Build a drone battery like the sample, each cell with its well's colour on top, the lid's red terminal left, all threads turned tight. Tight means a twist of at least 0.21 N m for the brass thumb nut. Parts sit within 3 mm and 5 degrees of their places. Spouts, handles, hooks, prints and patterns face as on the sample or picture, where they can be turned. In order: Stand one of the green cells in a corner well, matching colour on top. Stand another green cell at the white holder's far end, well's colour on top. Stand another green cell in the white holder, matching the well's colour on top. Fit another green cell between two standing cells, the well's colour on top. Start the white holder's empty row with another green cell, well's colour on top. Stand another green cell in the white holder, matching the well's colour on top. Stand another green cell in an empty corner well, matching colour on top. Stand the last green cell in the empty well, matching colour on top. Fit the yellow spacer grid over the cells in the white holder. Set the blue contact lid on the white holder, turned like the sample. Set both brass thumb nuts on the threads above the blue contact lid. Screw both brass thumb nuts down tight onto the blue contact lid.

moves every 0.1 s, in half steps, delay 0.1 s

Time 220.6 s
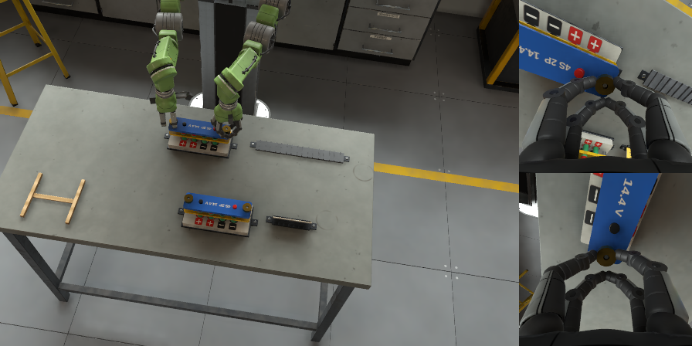C558 R441861531500600500511500401021t518483646i518520646m482505645r482496645e438821605 L492862521500600501599500517019t519516645i518481645m482496646r482505646e518816591

R495500504499534502500 L495496493498532499500i500543472
R494500503500534500500t500531482i500452467 L495496493498532499500
R497500501500496500500 L497500501500496500500
hold
hold
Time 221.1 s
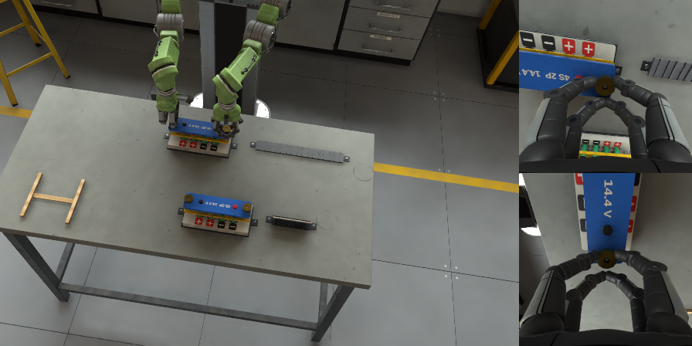C558 R442861531500600499498499400018t518485645i518518646m482505645r482496645e439822605 L492862521500600501600500504017t520516645i518482645m482496646r482505646e518815591

hold
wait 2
R493500501500502500500
R492500502500512500500
R488500505500526500500
R487500507500536500500
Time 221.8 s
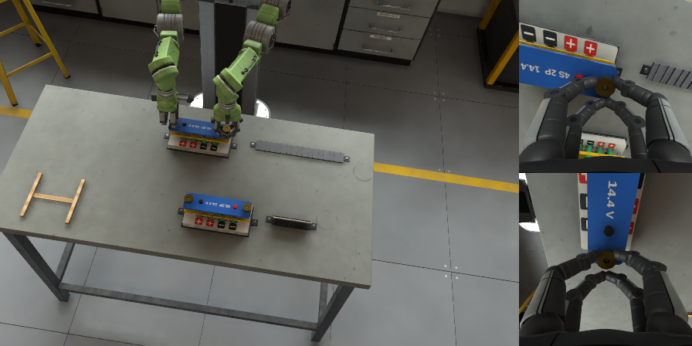C558 R442861531500600499488500401017t518485645i518518646m482505645r482496645e438822605 L492862521500600501600500505017t519516645i518482645m482496646r482505646e518815591

R485500506500538500500t500530483i500454469
R483500506502538501500e496494503 Le499502497
R480500507502538501500e497494501
R495500502498494499500t501531481i500455469e498502499 L495498502500500500500t499470483i501542473
Re499506497 L496498503
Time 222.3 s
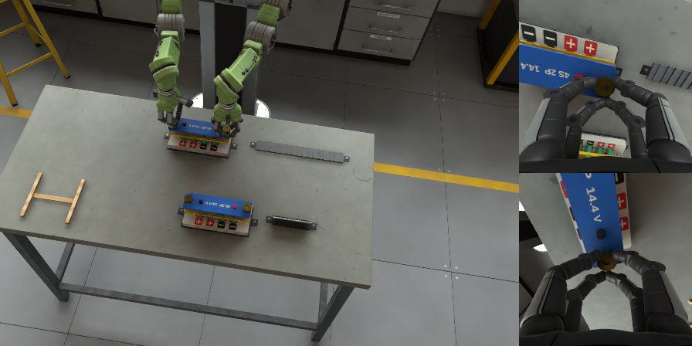C558 R443862531501600500470500405006t520491643i518513644m482505645r482496645e439823605 L492862521499600502600501505017t519515644i518482645m482496646r482505646e518816591

Rt498524485i500460472 Lt499471483i501542473
Rt498522486i500460472m500457465r500543465 Li501542473
Li501542473
Li501542473
R495498504500500500500 L495498504i501542473
Li502542473
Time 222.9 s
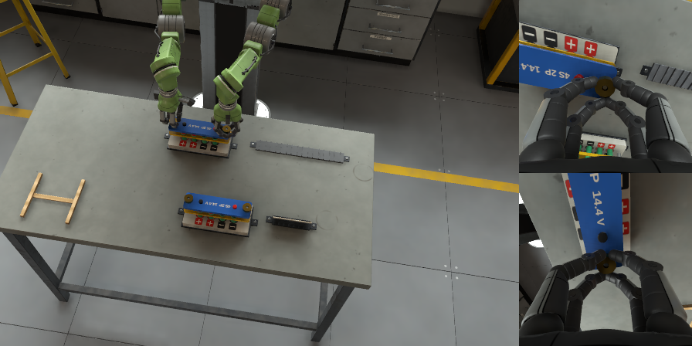C558 R444862531501600499476499403001t520494641i518511644m482504645r482496645e439823605 L492862521499600502600501505017t519515644i518483645m482496646r482505646e518816592

R493498505 Li502541474
Rt498521486i500461471m500457464r500544463 Lt499470482i502540474
Li502540474
R498498503 L498498503i502540474
Rm500458464r500543463 Lm500543462r500457462
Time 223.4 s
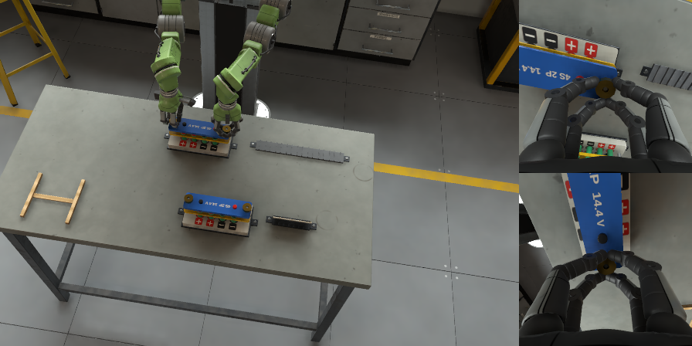C558 R444862531501600499476499403000t520498640i518508643m482504645r482496645e439823605 L492862522499600502600500505015t518515644i518484644m482496646r482505646e518816592

Rt498518488i500464473 Lm500542462r500458463
Ri500465473r500542463
Rt498517488m500459464 Lm500541462r500459463
R499498502t499516488i500466473m500460464r500541463 L499498502m500540462r500460463
Rr500540464 Lm500539463r500461463
Rt498515488i500467474m500461464r500539463 Lr500462464
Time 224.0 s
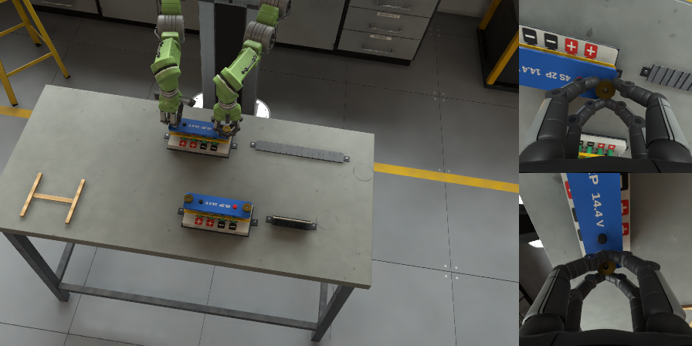C558 R444862531501600499475500403000t520498639i518508643m482504644r482495645e439823605 L492862522500600502600500505014t518515644i518484644m482496644r482505644e518816592

Rt498514488i500468474m500462464 L499498502m500538465r500463465
Rt499512490i500471477m500465468r500536468 Lt500481491i500526487m500523482r500477483
Rt499498498i500487491m500484486r500517486 Lt500497499i500505499m500498499r500501499
R500496504t499478505i500513503m500516500r500486500 Lt500501500i500499500m500492501r500507501
Rt500468508i500527507m500532504r500469504 Lt500501500i500499500m500491502r500508502
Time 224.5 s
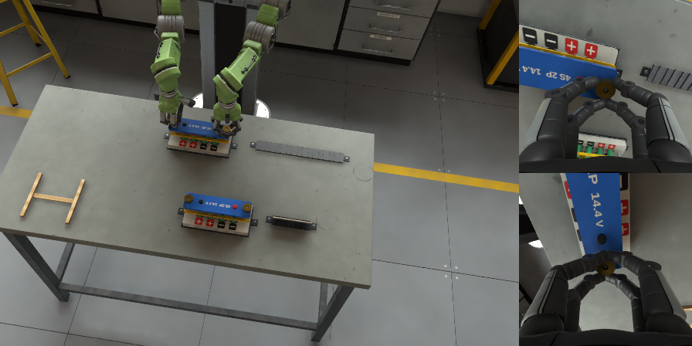C558 R444862531502600499475500403000t520495637i518508641m482505642r482493642e439823605 L492862522499600501600500505018t518517645i518483645m482493643r482508643e518816592

Rt499466509i500530507m500535505r500469505 Lt500501500i500499500r500508502
Rt499484503i500520503m500522503 Lt500501500i500498500r500504501
Rt499498501i500505500m500506500r500494500 Lt500508500i500492500m500490501r500510501
Rt499504500i500498499m500498500r500501500 Lt500514501i500487501m500482502r500517502
Rt500504500i500496499m500496500r500504500 Lt500511502i500490502
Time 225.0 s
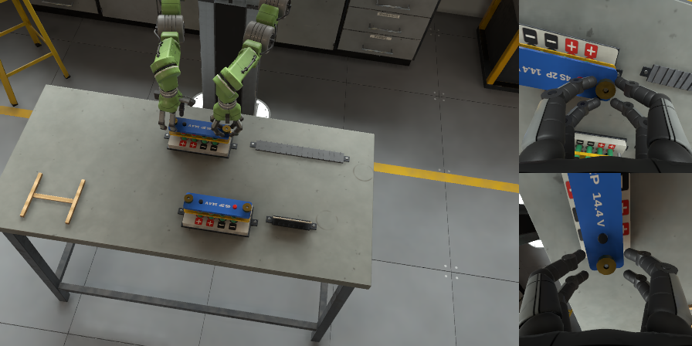C558 R444862531502600499476500403052t519466646i518534648m482536647r482465647e439823605 L492862522500600501600500505034t518526645i518475645m482479645r482521645e518816592

Rt500503500m500496500 Lt500505501i500495501
Ri500498500m500497500r500503500 Lt500499500i500496501
Ri500498500m500497500 Lt500498500i500496501m500499500r500501500
Rt500501501r500502500 Li500496501
Li500495501m500501500
Rt500501500m500499500 Lr500499500
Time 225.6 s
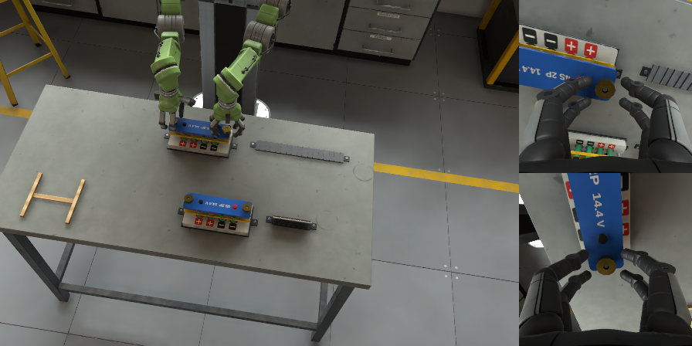C558 R444862531501600499476500403044t519470647i518530647m482530647r482470647e439823605 L492862522499600501600501505040t518529646i518473646m482470646r482530646e518816592

Rt500501500i500499500m500499500r500501500 Li500494502
hold
Rt500501500m500499500r500501500 Li500493502m500501500r500499500
R496496503m500499500r500501500 L497498501
R487492507 L497494496i500492501
R482484508 L498484495
R485472506 L499472497i500491501
R486460504 L504460500i500495500
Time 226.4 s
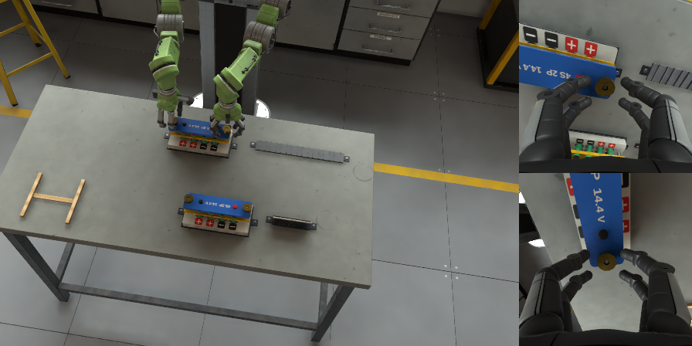C558 R442860532502600499476500403043t519471646i518530647m482529647r482471647e438821605 L492860521499600501600501505045t518529646i518468647m482471646r482529646e518814591

R482452504 L520452502i500503499
R469448506 L537446504i500506499
R452446508 L553444504
R441448511 L563448503
R441454511 L561454502
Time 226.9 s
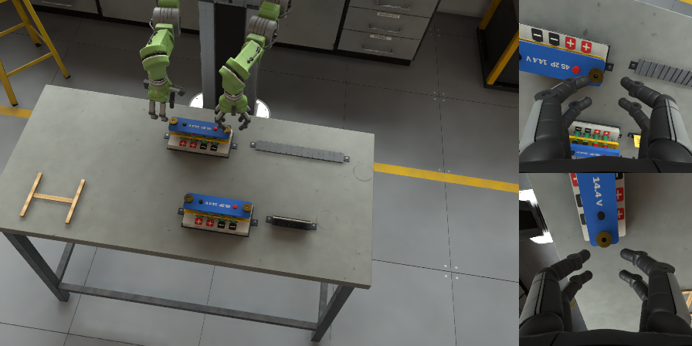C558 R434847533502600499476499403043t519471646i518530647m482529647r482471647e435811605 L500847521499600501600501505043t518529646i518470647m482471646r482529646e522806592

R449462509 L551462503
R465474506 L536472502
R479484504 L522484501
hold
hold
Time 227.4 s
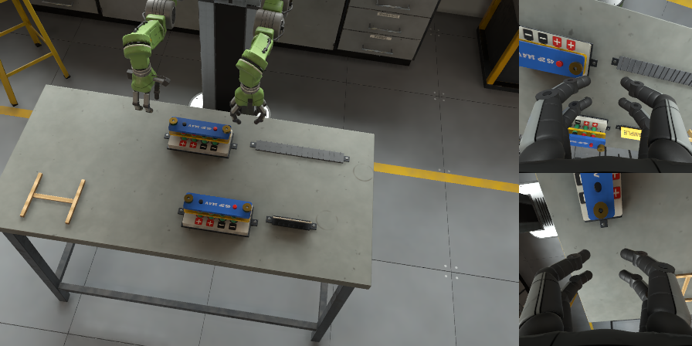C558 R424840534502600499476500403043t519471646i518530647m482529647r482471647e431806606 L510840521499600501600501505042t518529646i518471647m482471646r482529646e525802592

R501498503
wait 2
L501498503
Rt500501500i500497500m500498500r500502500 Lt500499500i500502500m500501500r500499500
R506504501t500503500i500495499m500496499r500504499 L496502503500498500500t500498500i500504500m500503500r500497500
R513510501t500510498i500484496m500485496r500516496 L489508503500494500500t500489497i500516496m500516496r500484496
R525520500501500503500t500501500i500498500m500499500r500502500e513510498 L474520502498488499500t500498500i500502500m500502500r500498500
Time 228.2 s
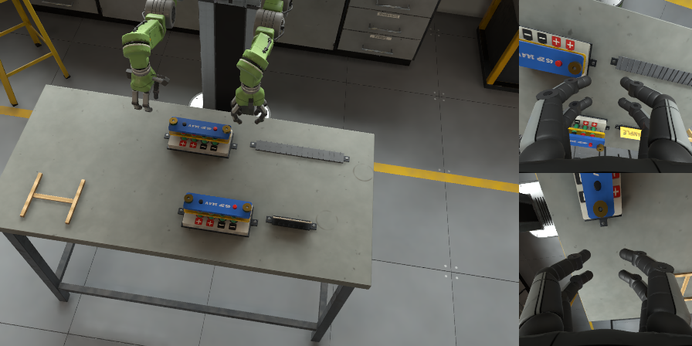C558 R425841534502600499476500403037t519473646i518526647m482527646r482473646e432807606 L509841521500600502600500506038t518527646i518473646m482473646r482527646e525802592

R538528498t500499501m500502501e517512498 L462530499498482499500e483528493
R549540498t500497501e521516500 L451542498498476499500r500506502e479524493
R555548496500498500500i500503500e512508500 L445546497498472499500e477524492
R550548496 L448546499498474499500
R540544497i500501500 L460542498497480501500
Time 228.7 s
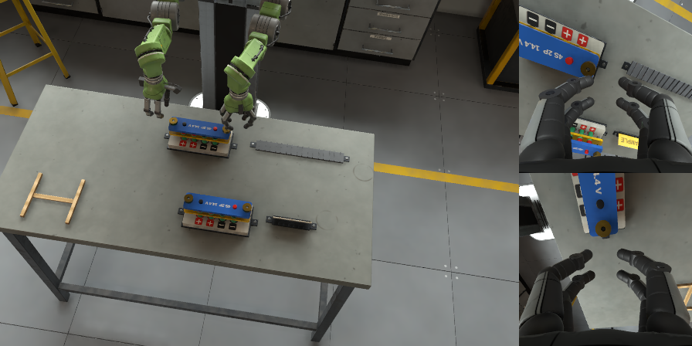C558 R436851532500600501476501403035t519474647i518525647m482526646r482475647e437810607 L498850520501600501597499525035t518526646i518475646m482474646r482526647e520809591

R526538498499500502500 L475538500499488502500
R513534501 L487534502499494502500
R506526501 L495528502
R501522503 L499522502
R499514502 L501516503
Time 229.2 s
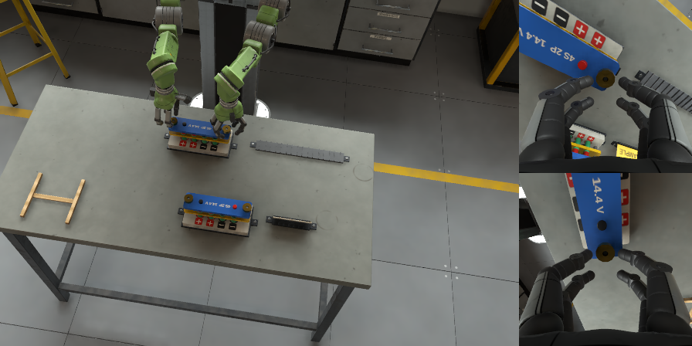C558 R440860532499600500477500403036t519474647i518526647m482526646r482475647e438816607 L493860520500600500595500532035t518526646i518475646m482474646r482526647e518815591

R500510504 L503510504
L501504503
hold
R499500502
hold
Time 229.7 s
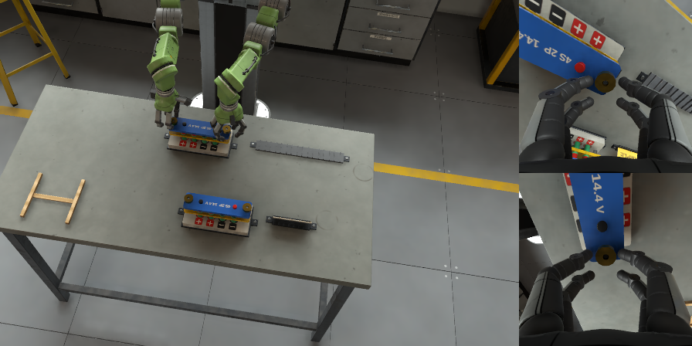C558 R440862532499600500477500403036t519474647i518526647m482526646r482475647e438817607 L493862520500600500595500532035t518526646i518475646m482474646r482526647e518816591

Rt500502500i500498500m500499500r500502500 Lt500499500i500501500m500501500r500498500
Rt500505500i500495500m500495500r500505500 Lt500496500i500505500m500504500r500495500
Ri500495500
R501498503t500505500i500495500m500495500r500505500 Lt500496500i500505500m500504500r500495500
Rt500505500i500495500m500495500r500505500 Lt500496500i500505500m500504500r500495500
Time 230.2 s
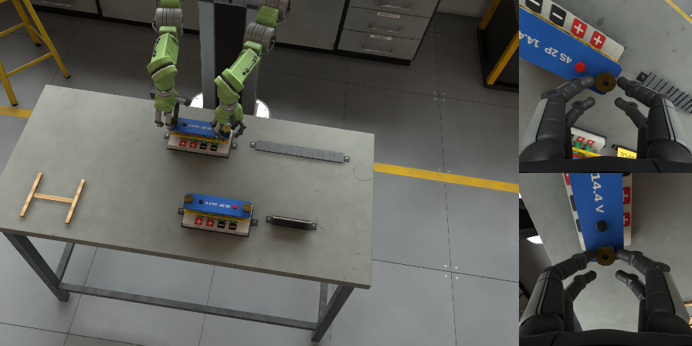C558 R440862532499600500477500403027t519479647i518522647m482522646r482479647e438817607 L493862520500600500595500532028t518522646i518478647m482477646r482522647e518816591

Rt500501500i500499500m500495500r500505500 Lt500496500i500500499m500504500r500495500
Rm500495500r500505500 Lt500501500i500499500m500504500r500495500
Rt500499499i500500499m500495500r500505500 Lm500504500r500495500
Rm500495500r500505500 Lm500504500r500495500
Rm500495500r500505500 Lm500504500r500495500
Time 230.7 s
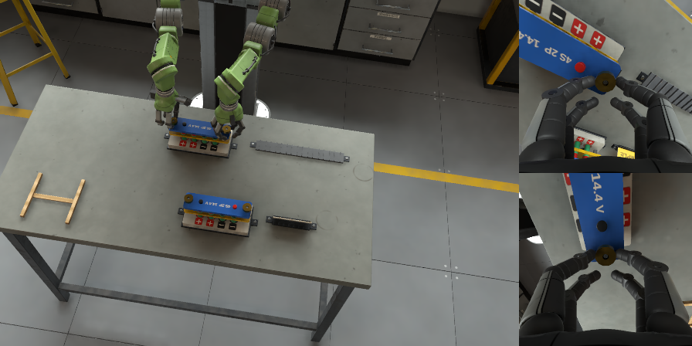C558 R440862532499600500477500403027t519479646i518522647m482514647r482486647e438817607 L493862520500600500595500532028t518522646i518478647m482483646r482514647e518816591

Rm500495500r500505500 Lm500504500r500495500
Rt500499500m500495500r500505500 Lm500504500r500495500
Rm500495500r500505500 Lm500504500r500495500
Rm500495500r500505500 Lm500504500r500495500
Rt500503499i500494498m500495497r500505497 Lm500504500r500496500
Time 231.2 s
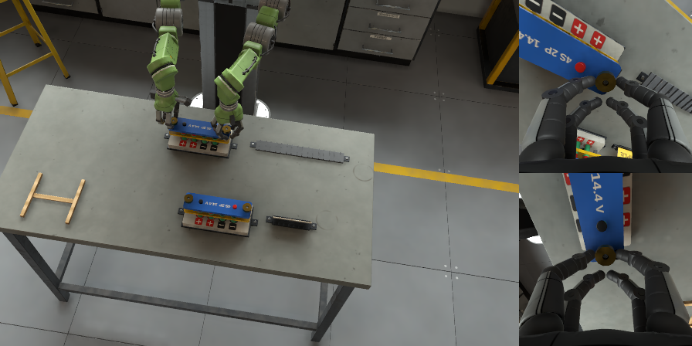C558 R440862532499600500477500403028t519478646i518522647m482508647r482493647e438817607 L493862520500600500595500532028t518522646i518478647m482489646r482508647e518816591

Rt500518493i500474489m500477486r500524485 Lm500504500
Rt500530485i500459476m500462471r500538470 Lm500505500
Rt500533482i500454470m500458465r500542464 Lm500505500
Lt500489497i500517495m500515493r500483492
Ri500454470 Lt500499500i500502500m500502499r500498499
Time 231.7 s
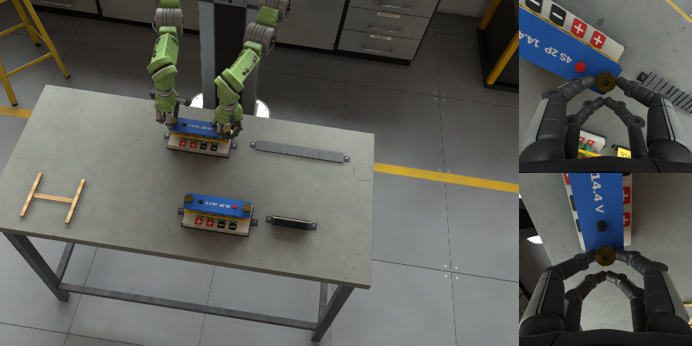C558 R440862532499600500476500403021t519482645i518519645m482505645r482496645e438817607 L493862520500600500595500532025t518521646i518479647m482493647r482505647e518816591

Lt500497499i500506498m500507497r500492497
Lt500483493i500525489m500527485r500474484
Lt500470485i500542475m500542469r500459468
Lt500466480i500547468m500546460r500454459
Lt500467481m500545461r500455460
R503496504500510500500 L499496502500512500500m500545461r500454460
R502496505500526500500 L496496503500526500500
R502496508500534500500 L495496502500536500500
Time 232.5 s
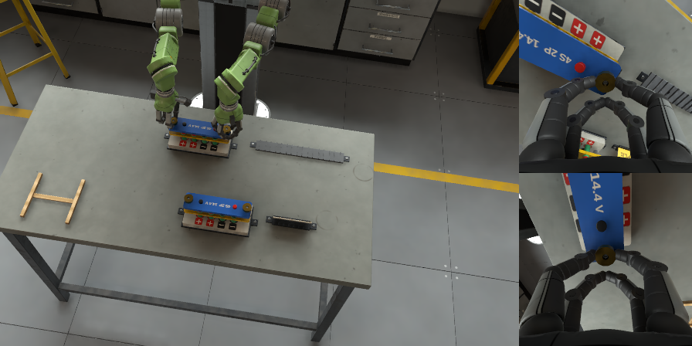C558 R440862532499600501469500405021t518482645i518519645m482505645r482496645e438817607 L493862520500600500597500525021t519518645i518481646m482495646r482504646e518816591

R502496508498536499500 L495498502500538500500
R502496508498538499500 L494496503500538500500
R502496508500538500500 L495496504500538500500
R503498506500532500500 L495498504500532500500
R503498506500522500500 L497498505500524500500
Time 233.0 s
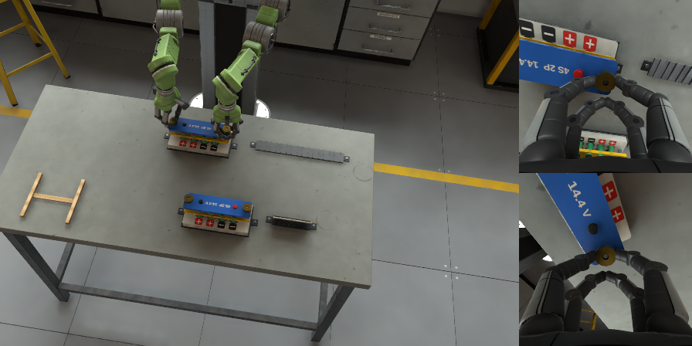C558 R441862533499600500442500418021t517482645i518519645m482505645r482496645e439819608 L492862519500600500600500496022t520519645i518481646m482495646r482504646e518815591

R502498505500516500500 L497496505500518500500
R502498505500514500500 L498496503500518500500
R502498505500516500500 L500496500498516499500
R500498504501516498500 L499496497498514499500
R500498504501512498500
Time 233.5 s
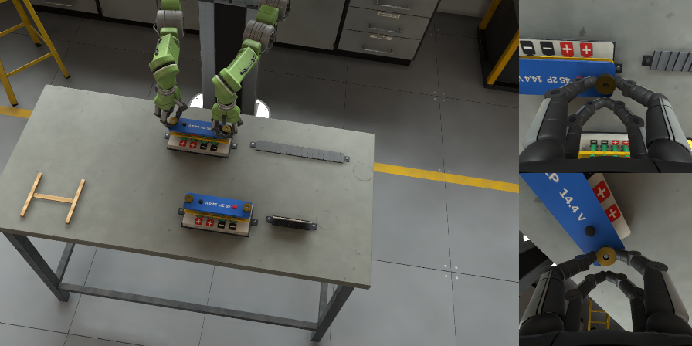C558 R441862534499600500434500425022t516482645i518520646m482505645r482496645e439820608 L491862520500600500599500484020t519518645i518482645m482495646r482504646e518814591

L500496496500504500500
Li501545470
R501498503i499454470 Li501545470
R499498502500500500500i498454470 L499498502500500500500i501545470
Ri498454470 Li501545470
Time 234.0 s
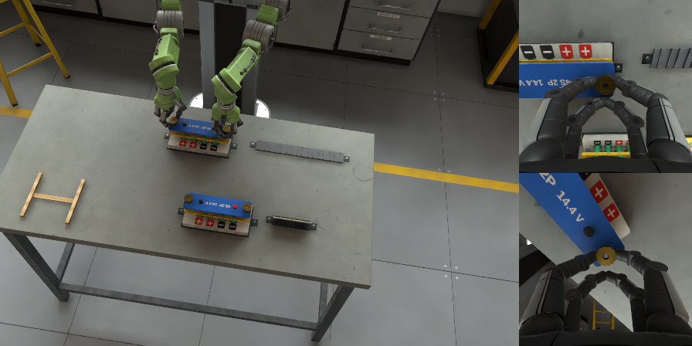C558 R441862534499600501433500426022t516482645i518520646m482505645r482496645e439820608 L491862520500600501598500481019t519518645i518482645m482495646r482504646e518814591

Ri498454470 L500498500i502545470
Ri498454470 Li502544470
R499498502500500500500t503532482i498454470 L499498502i502544470
Ri498454470 Li502544470
Lm500544461r500455460
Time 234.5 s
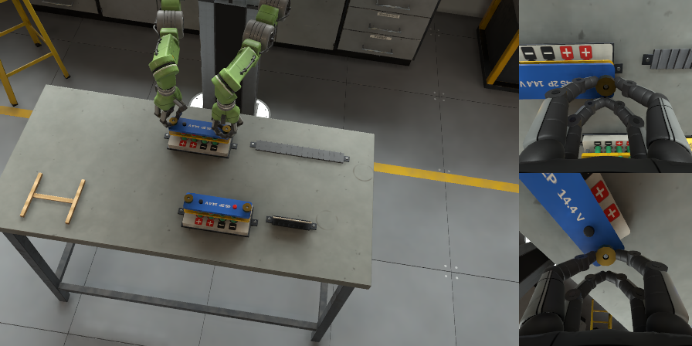C558 R441862534499600500435500424022t517482645i518520646m482505645r482496645e439820608 L491862521500600501598500481018t519518645i518484645m482495646r482504646e518814591

Rm500460466r500540466 Lr500456460
Rm500461466 Li500543471m500543462r500457460
Rt501519492i500471487m500477484r500523484 Lt500481491i500527487m500526482r500474481
Rt500502499i500497499m500501499r500500499 Lt500498499i500503499m500500499r500500499
Rt500499500i500501500m500505500r500495500 Lt500501500i500499500m500495500r500505500
Rt501499500i500501500m500505501r500494501 Lt500501500i500499500m500494501r500505501
Rt501499500i500501500m500505501 Lt500501500i500499500r500505501
Rt500498500i500501500 Lt500501500i500498500m500496501
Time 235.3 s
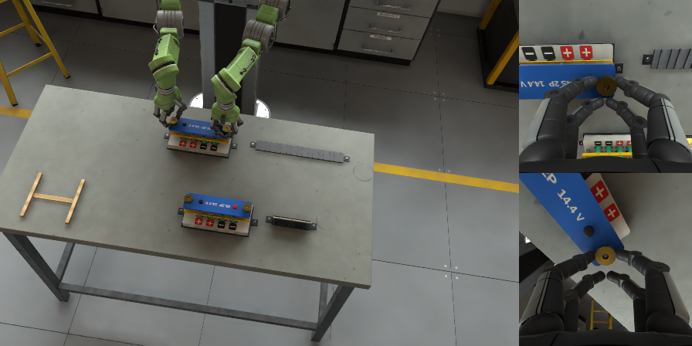C558 R441862534499600501434500425028t517479646i518522646m482510645r482490645e439820608 L491862521500600501598500481024t519521645i518481646m482489646r482509647e518814591

Rt500492500i500508500m500512501r500488501 Lt500508500i500491500m500489500r500511500
Rt501487500i500512500m500519501r500481501 Lt499515501i500486501m500481500r500518500
Rt501491500i500508500r500483501 Li500490501m500483500r500519500
Rt501498501i500502501 Lt500505501i500496501r500512500
Rt500503500i500497500 Lt500498500i500496501m500496500
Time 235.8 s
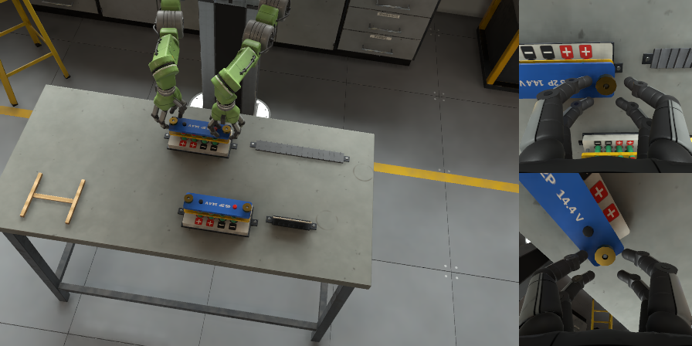C558 R441862534499600501434500425049t518467646i518532646m482529646r482472646e439820608 L491862521500600501598500481046t518535647i518473646m482471647r482529647e518814591

Rt500504500 Lt500495500
R501498503500502500500t500502500 L499496502t500495500i500496501
R500492504500506500500m500499500 L499490497i500495501
R500482504498506499500 L499478493497500501500m500501500r500499500
R498472503 L500466496i500494501
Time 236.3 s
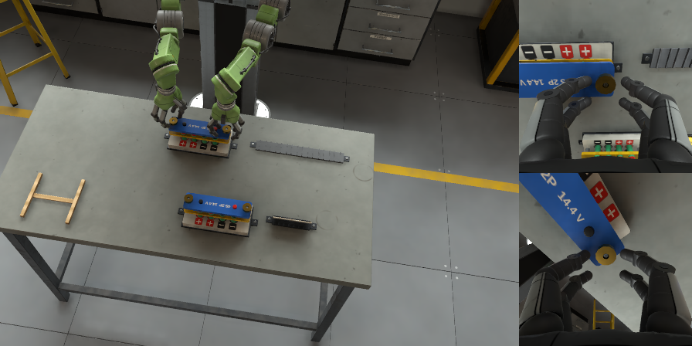C558 R441860534499600500432500427042t518471646i518529646m482530646r482471646e439819608 L491860520500600500598500481044t518529647i518469647m482470647r482530647e517813591

R494464503501502498500 L511460501i500501500
R485452503 L523452504
R472446501 L538448505i500503499
R459444500 L556446506
R449448501 L566448505
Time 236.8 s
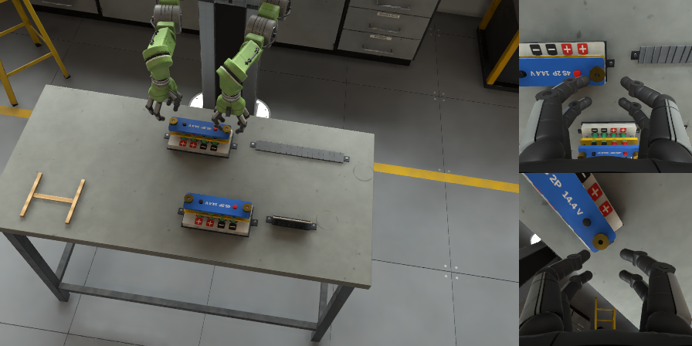C558 R434847534500600501431501428042t518471646i518529646m482529646r482471646e436811607 L500847520500600499598500481042t518529647i518471646m482471647r482529647e521807592

R449452501 L563454505
R456462501 L553464504
R472474501 L537476504
R484484500 L521486503
hold
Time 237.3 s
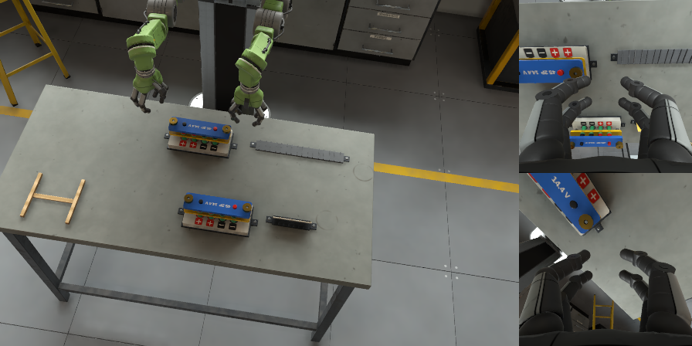C558 R426840533500600501431501428042t518471646i518529646m482529646r482471646e433804605 L510840520500600500598500481042t518529647i518471646m482471647r482529647e525801593

R498498503
hold
L500498504
hold
hold
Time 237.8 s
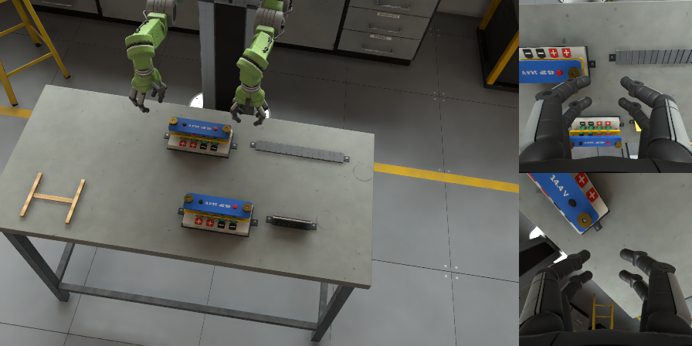C558 R426840533500600501431501428042t518471646i518529646m482529646r482471646e433804606 L510840520500600500598500481042t518529647i518471646m482471647r482529647e525801593

hold
hold
hold
hold
hold
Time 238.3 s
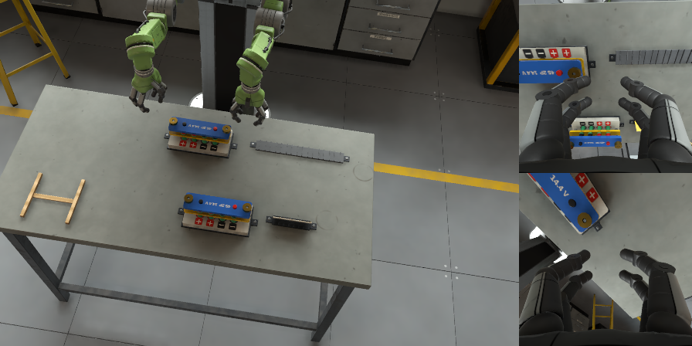C558 R426840533500600501431501428042t518471646i518529646m482529646r482471646e433804606 L510840520500600500598500481042t518529647i518471646m482471647r482529647e525801593

hold
hold
hold
hold
hold
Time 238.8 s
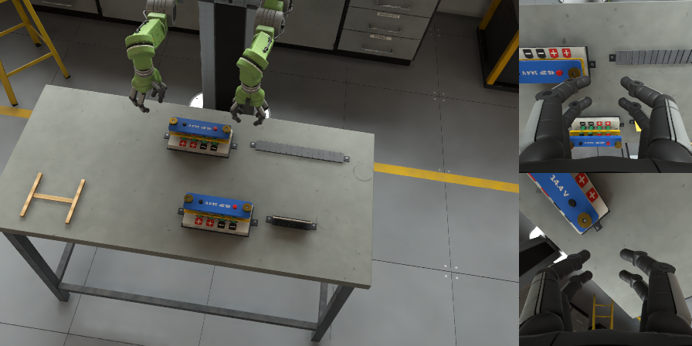C558 R426840533500600501431501428042t518471646i518529646m482529646r482471646e433804606 L510840520500600500598500481042t518529647i518471646m482471647r482529647e525801593

done
